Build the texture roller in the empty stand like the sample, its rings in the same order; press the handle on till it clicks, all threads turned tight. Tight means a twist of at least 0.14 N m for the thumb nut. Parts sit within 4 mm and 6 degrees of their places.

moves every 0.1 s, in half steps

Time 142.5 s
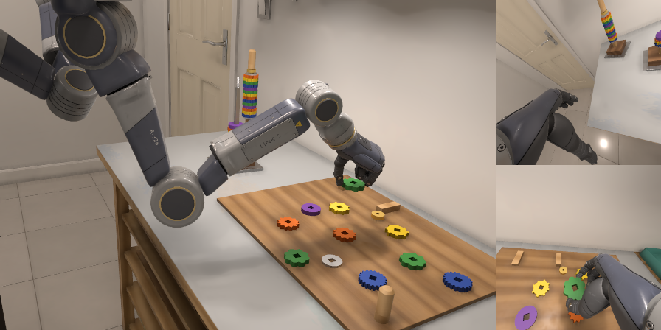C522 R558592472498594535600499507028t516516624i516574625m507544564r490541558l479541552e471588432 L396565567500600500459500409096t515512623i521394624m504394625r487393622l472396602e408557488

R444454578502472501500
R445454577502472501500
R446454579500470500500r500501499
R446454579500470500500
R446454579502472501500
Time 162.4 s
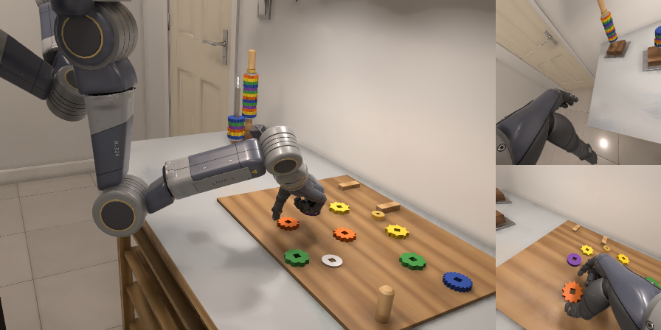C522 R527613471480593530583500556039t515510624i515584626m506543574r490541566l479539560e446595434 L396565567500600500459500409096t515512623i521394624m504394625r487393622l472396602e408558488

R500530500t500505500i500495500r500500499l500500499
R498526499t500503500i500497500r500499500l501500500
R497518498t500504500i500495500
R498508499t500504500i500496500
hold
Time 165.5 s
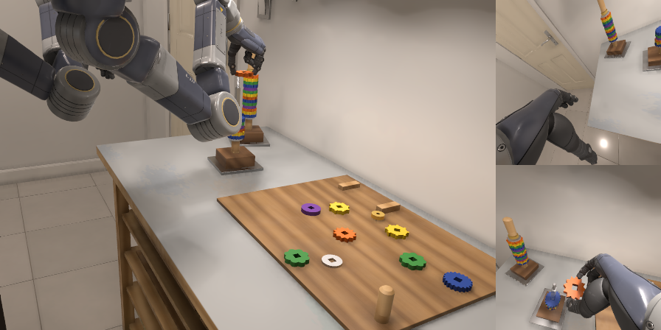C522 R498552555490593535597501526028t515517624i515575625m506545562r490543556l478541550e484564477 L396565567500600500459500409096t515512623i521394624m504394625r487393622l472396602e408558488

R477498554501506498500
R483500541501504498500
R489502526500502500500
R493500515e500490507
hold
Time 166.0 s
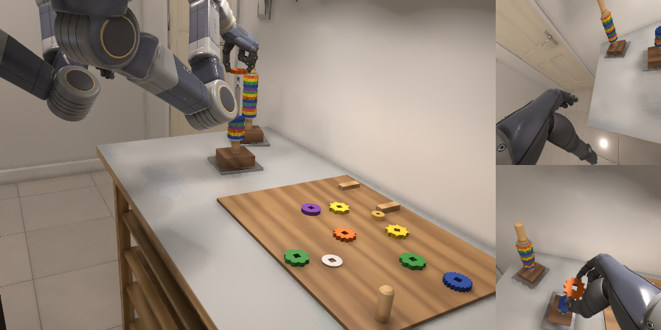C522 R495552564491593534597501523028t515517624i515575625m506545562r490543556l478541550e481559484 L396565567500600500459500409096t515512623i521394624m504394625r487393622l472396602e408558488

hold
hold
hold
hold
R497516498503502499500
R495534497
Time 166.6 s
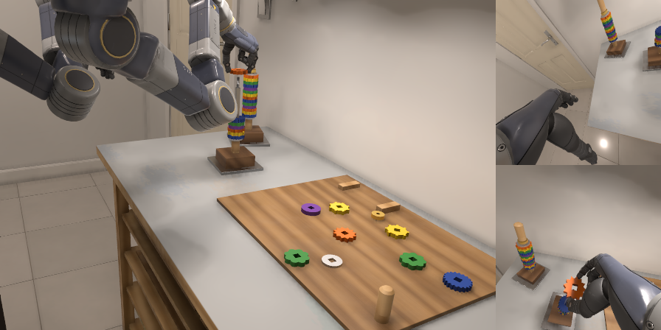C522 R495553564491593535597500523028t515517624i515575625m506545562r490543556l478541550e481561483 L396565567500600500459500409096t515512623i521394624m504394625r487393622l472396602e408558488

R495546497502502501500
R497550498
R498552499
R498554499
R498562499
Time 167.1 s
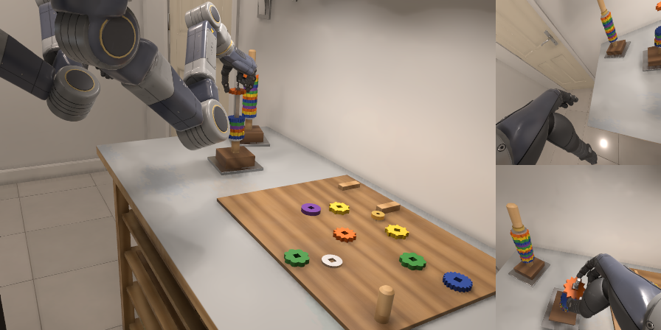C522 R495568564491593536598501522028t515517624i515575625m506545562r490543556l478541550e477569477 L396565567500600500459500409096t515512623i521394624m504394625r487393622l472396602e408558488

R499566497e490530471
R499558497e492524474
R497544498t501511498i502489498e492516481
R497528498t500504500i500496500
R498514499t500499500i500501500
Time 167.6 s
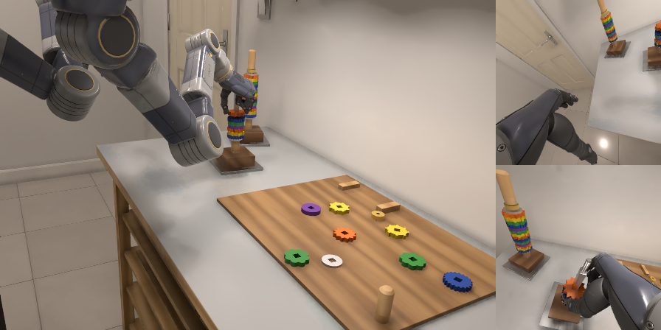C522 R495583564491593536598501522029t515516624i515575625m506545562r490543556l478541550e475576471 L396565567500600500459500409096t515512623i521394624m504394625r487393622l472396602e408557488

R498506499t500498500i500502500
Rt500497500i500503500
Rt500496500i500504500
Ri500504500m500499505r500498504l500499501
Rm500498507l500498505
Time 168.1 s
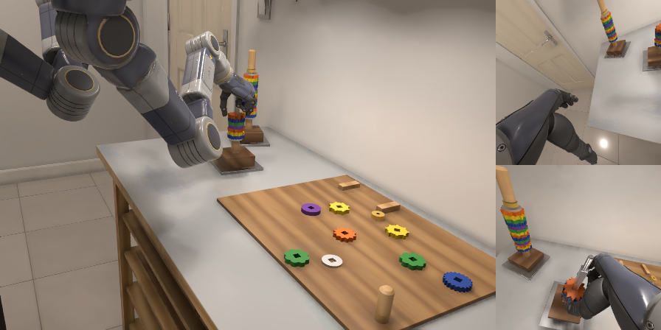C522 R495584564491593536598501522036t515512625i515580625m506545564r490543556l478541551e475576471 L396565567500600500459500409096t515512623i521394624m504394625r487393622l472396602e408558488

Rm500499508r500498507l500499504
Rm500500506r500499504l501499506
Rm500500504r500500504
R499498495t500499500i500502500m500500503r500500502l501500504
R502496478r500500502l500500502
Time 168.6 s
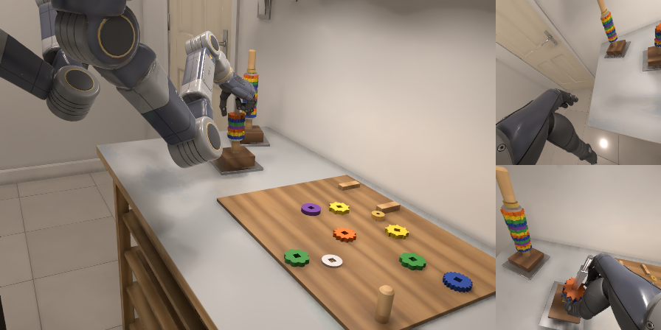C522 R495583563491593536598501522037t515511624i515582625m506543573r490541564l479539558e475576470 L396565567500600500459500409096t515512623i521394624m504394625r487393622l472396602e408557488

R510494457t500499500i500502500r500500502
R521492431500498500500
R533496415498496499500r500499501
R549510415498492499500
R563524421500490500500
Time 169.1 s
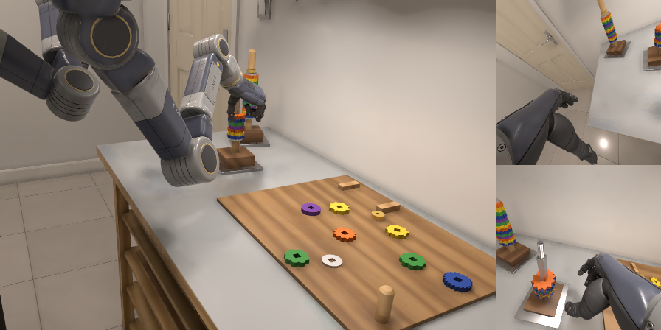C522 R503584545491593536597500525038t515510625i515584625m506543574r490540566l479539559e473583457 L396565567500600500459500409096t515512623i521394624m504394625r487393622l472396602e408557488

R570532426500488500500
R572536431500484500500e490518443
R573536432500484500500e495512450
R573534432498486499500
R573536432498486499500
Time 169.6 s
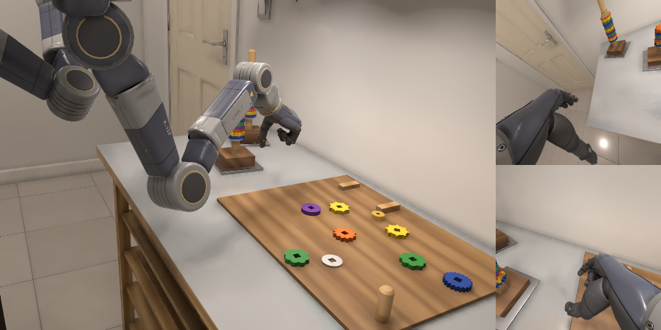C522 R523594525485593534592501538038t515510625i515584625m506543574r490540566l479539559e470588442 L396565567500600500459500409096t515512623i521394624m504394625r487393622l472396602e408558488

R573536432501486498500
R572536431501484498500
R572534431498484499500
R572534434498486499500
R571534435498486499500
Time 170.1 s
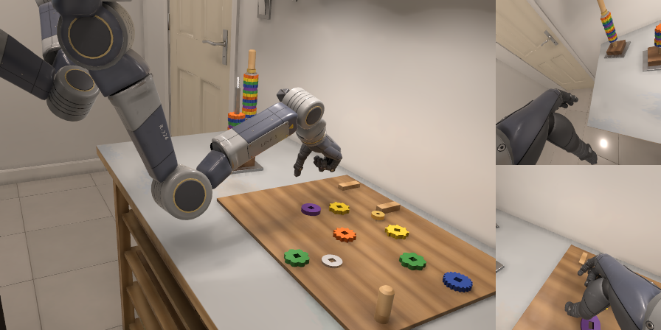C522 R544604506481593531586501551038t515510625i515584625m506543574r490540566l479539559e473587436 L396565567500600500459500409096t515512623i521394624m504394625r487393622l472396602e408558488

R563530442501488498500e533482480
R551524449501490498500
R540518461498492499500
R529512471498494499500
R519508481
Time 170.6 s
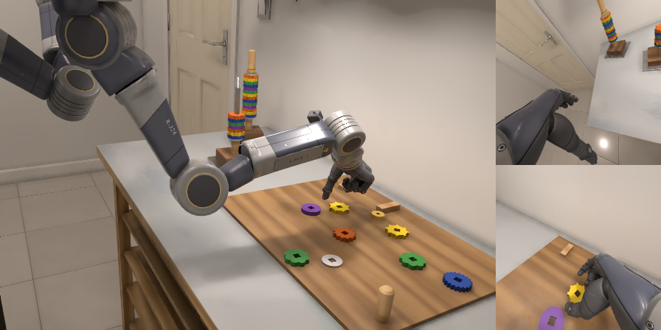C522 R558611494478593529580501559038t515510625i515584625m506543574r490540566l479539559e480583432 L396565567500600500459500409096t515512623i521394624m504394625r487393622l472396602e408557488

R510504487501498498500
hold
R499498497
hold
hold
hold
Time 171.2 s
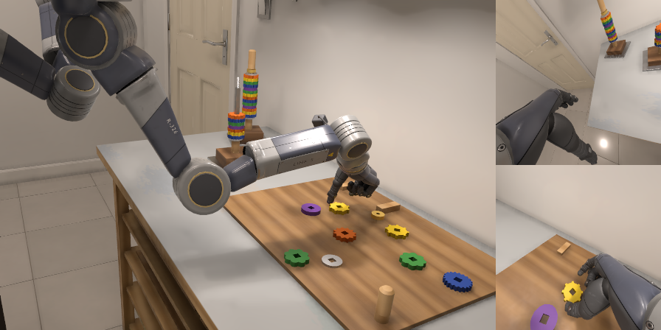C522 R560612492478593529580500560038t515510625i515584625m506543574r490540566l479539559e481582432 L396565567500600500459500409096t515512623i521394624m504394625r487393622l472396602e408558488

R497510501497498501500
R499524502i500499500
R500528500t500501500
R498526499t500504500i500496500
R498518499i500495500
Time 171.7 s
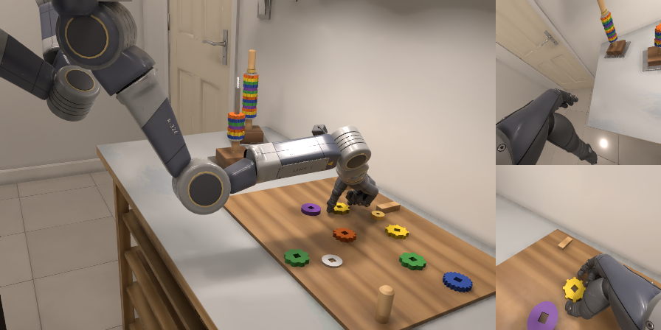C522 R560618492477593528579501561035t515512625i515581625m506543574r490540566l479539559e481582432 L396565567500600500459500409096t515512623i521394624m504394625r487393622l472396602e408558488

R498508499t500504500i500495500
Rt500504500i500496500
hold
Rt500504500i500495500
Rt500505500i500495500
Ri500495500
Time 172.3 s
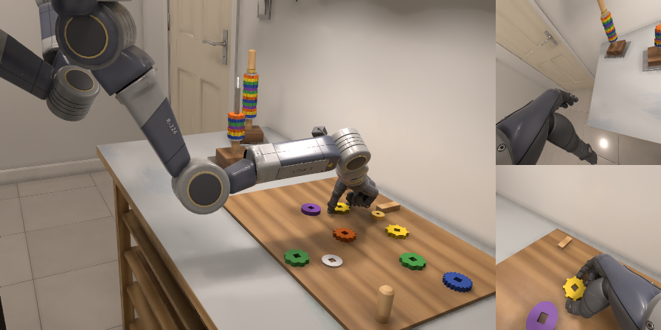C522 R560619492478593528579501561032t515514625i515577626m506543574r490540566l479539559e481582433 L396565567500600500459500409096t515512623i521394624m504394625r487393622l472396602e408558488

Rt500505500i500495500
Rt499501500i500494500
Rt500505499i501494499
Rt500510498i501489498m500500497r500500497l500500498
Rt500516498i501485497l501500497
R496498500t500515498i501486497m500500497r500500497
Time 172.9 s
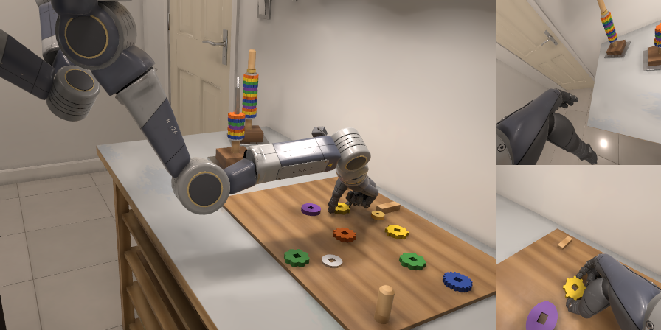C522 R560619492478593528579500561028t515516624i515575625m506543572r490540563l479539557e481582433 L396565567500600500459500409096t515512623i521394624m504394625r487393622l472396602e408558488

R496480500t501516498i502484497m500500497r500500497l501501497
R495456501i502484497m500500497r500500497
R488430509m500500497r500500497l500500498
R476414521500498500500m500500497r500500497l500500498
R463414538500496500500
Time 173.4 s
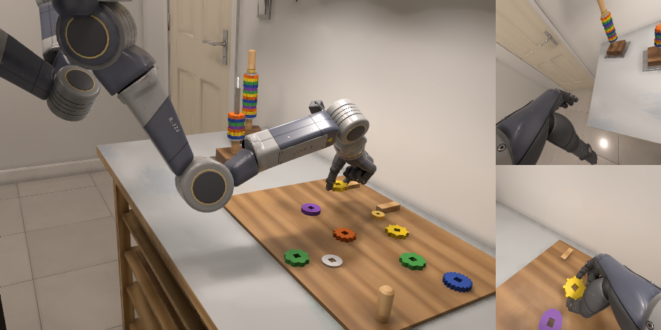C522 R557603496478593528579501561027t515517625i515574625m506544567r491540559l479540554e482581433 L396565567500600500459500409096t515512623i521394624m504394625r487393622l472396602e408558488

R452422553500494500500m500500497r500501498l500501498
R443430559500494500500e512492512
R440436562500496500500
R440438562502496501500m500501498r499501499l500501499
R440436565502494501500
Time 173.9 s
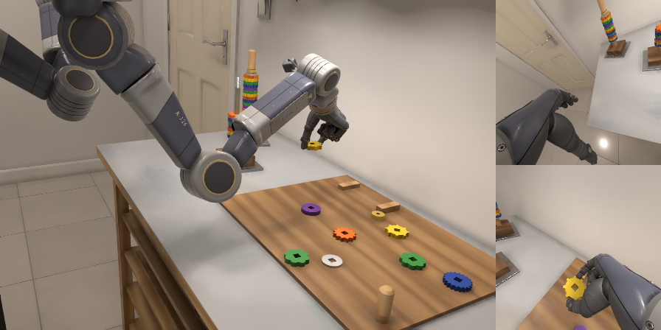C522 R543586511477593527576500564028t515517625i515574625m506544564r490541557l479541552e485580438 L396565567500600500459500409096t515512623i521394624m504394625r487393622l472396602e408558488

R440436565500494500500
R439438564500494500500r500501499
R440438562500494500500
R440436562500494500500
R440436562502494501500e527464544
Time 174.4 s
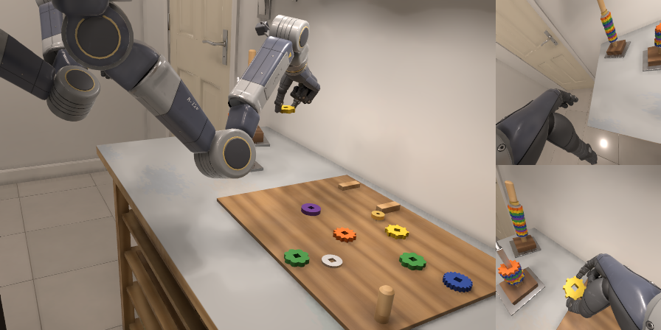C522 R527569529476594525573500569028t515517625i515574625m506545563r490542556l478542551e491573448 L396565567500600500459500409096t515512623i521394624m504394625r487393622l472396602e408558488

R439438564502496501500e525460548
R440440565500496500500
R437446567500494500500
R433456569500494500500
R433468569500494500500
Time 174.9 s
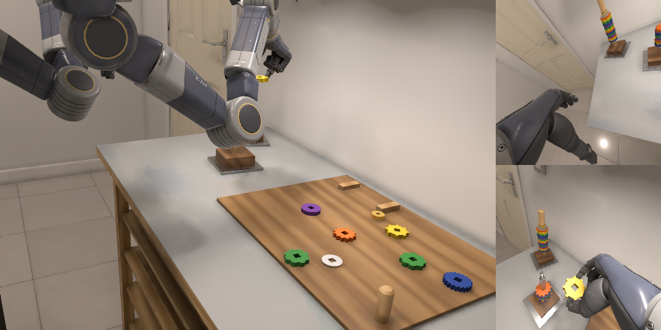C522 R508553550474594524569501572028t515517625i515574625m506545563r490542556l478542551e495562463 L396565567500600500459500409096t515512623i521394624m504394625r487393622l472396602e408558488

R439482564
R447492554502496501500
R458498543
R470500531501498498500e494490517
R479502520
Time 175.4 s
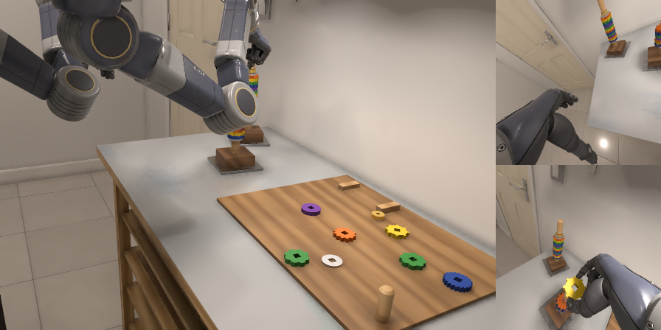C522 R496552563473594523567500575028t515517625i515574625m506545563r490542556l478542551e492558473 L396565567500600500459500409096t515512623i521394624m504394625r487393622l472396602e408558488

R485500510
R491500504
hold
hold
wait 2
R499514497501500503500
